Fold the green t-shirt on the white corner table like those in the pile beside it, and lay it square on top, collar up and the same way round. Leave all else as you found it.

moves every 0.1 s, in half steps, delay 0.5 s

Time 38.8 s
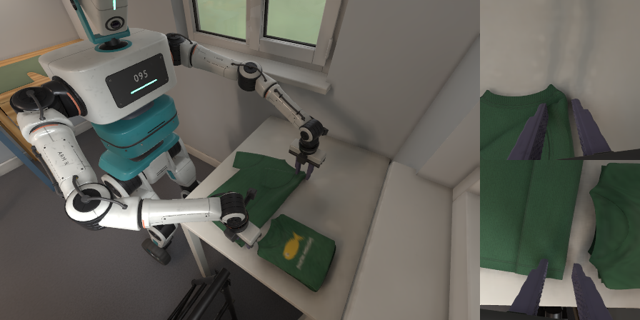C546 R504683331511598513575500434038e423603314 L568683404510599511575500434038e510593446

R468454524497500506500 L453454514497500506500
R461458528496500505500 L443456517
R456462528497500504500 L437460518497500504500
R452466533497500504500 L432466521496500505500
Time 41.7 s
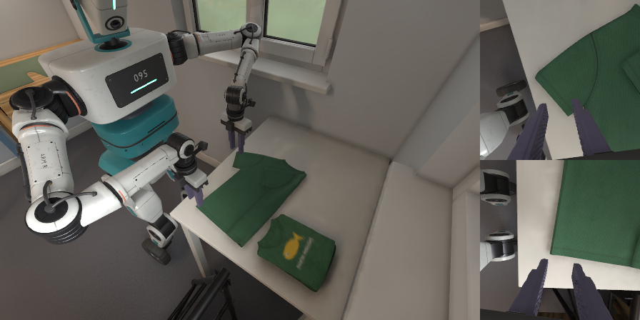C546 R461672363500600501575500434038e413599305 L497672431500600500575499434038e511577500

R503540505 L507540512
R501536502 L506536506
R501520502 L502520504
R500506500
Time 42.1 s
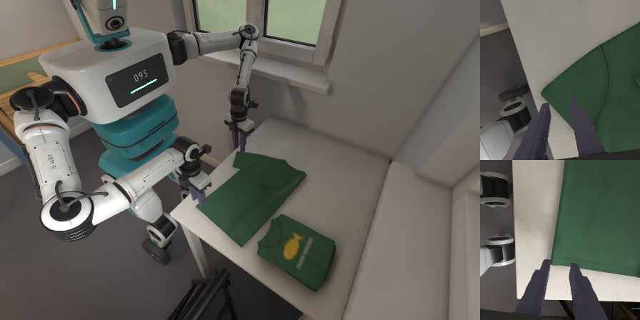C546 R462679367499600501574501433030e415603308 L500679438500600500574500432030e509580506

L500500500
hold
hold
R500502500 L499502498
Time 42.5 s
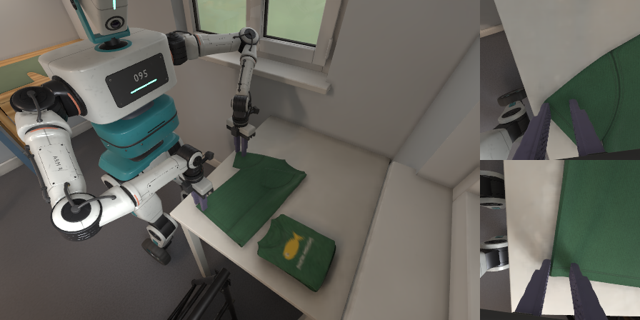C546 R462686367499600501574501433030e415607310 L501686440500600500574500432030e509583505

R500504500 L499504498
R500506500 L500504500
R500506500 L500504500
R500506500 L500506500
L500506500
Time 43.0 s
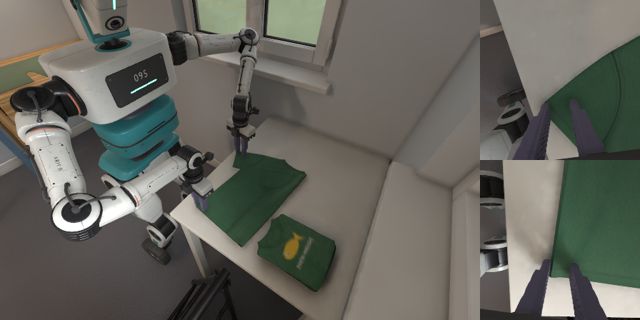C546 R462687367499600501574501433030e415607310 L501687440500600500574500432030e509583505

R498502501 L501506502
R500504500 L501506502
R500504500
L501506502
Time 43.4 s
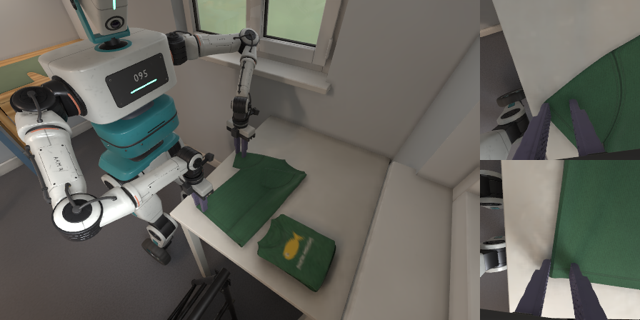C546 R462688367499600501574501433030e415608310 L501688440500600500574500432030e509583505

R500506500
R500504500500500500493 L501506502500500500493
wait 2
R500504500501500502504 L501504502500500500504
hold
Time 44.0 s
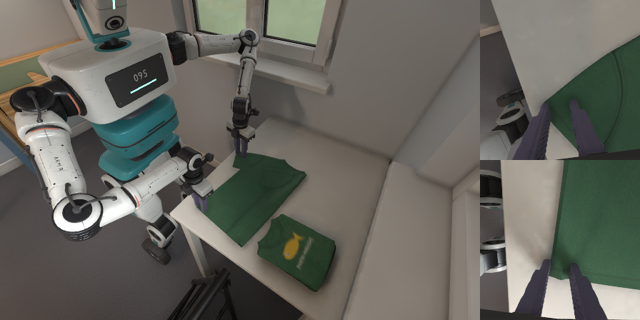C546 R462688367500600500574500433030e415608310 L501688440500600500574500432030e509584505

R498506501 L500506500
hold
hold
R498504501500500500495 L500506500500500500494
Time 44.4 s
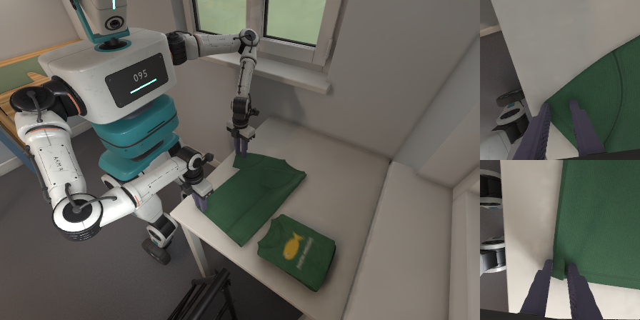C546 R462688367500600500574500433023e415608310 L501688440500600500574500432030e509584505

hold
R500506500
hold
R498506501501500502494 L501504502500500500495
hold
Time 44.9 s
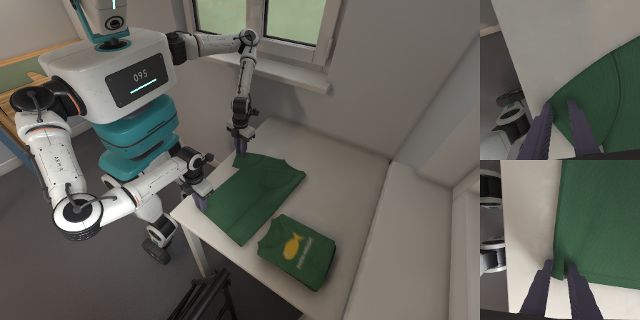C546 R462688367500600500574500433024e415608310 L501688440500600500574500432024e509584505

R498504501501500502496 L501506502500500500495
hold
R498506501501500502497 L501506502502500499497
hold
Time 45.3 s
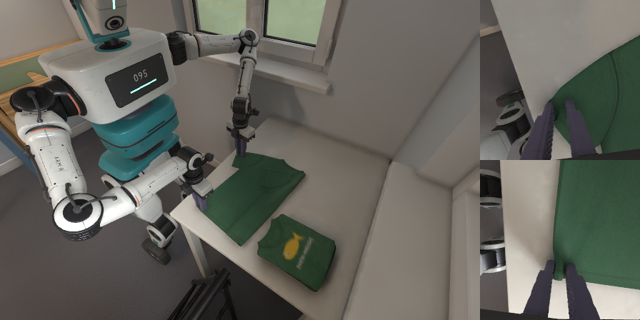C546 R463688367500600500574500433013e415608310 L501688440500600500573500432014e509584505

hold
hold
hold
hold
